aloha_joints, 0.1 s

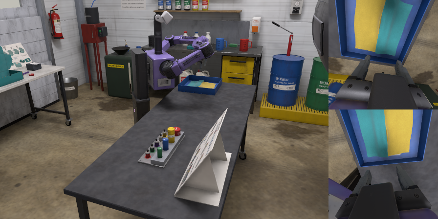R joints 122 20 80 106 -28 -98 57, 380 16 201, -5 5 -100, 80 -59 -7, 72. L joints 117 41 76 96 -29 -118 -34, 499 176 200, -5 4 -100, -81 59 7, 73. Torso joints 672. Base. Camera -519 -2063 817, 26 88 -40, 96 -29 -2
[2.041, 0.719, 1.319, 1.677, -0.511, -2.054, -0.592, 0.78, 2.122, 0.355, 1.392, 1.845, -0.484, -1.715, 0.995, 0.77, 0.672, 0.000, 0.000, 0.000]

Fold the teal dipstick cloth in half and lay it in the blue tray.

[2.147, 0.772, 1.317, 1.794, -0.440, -2.054, -0.474, 0.88, 2.205, 0.396, 1.430, 1.911, -0.402, -1.781, 1.002, 0.89, 0.671, 0.000, 0.000, 0.000]
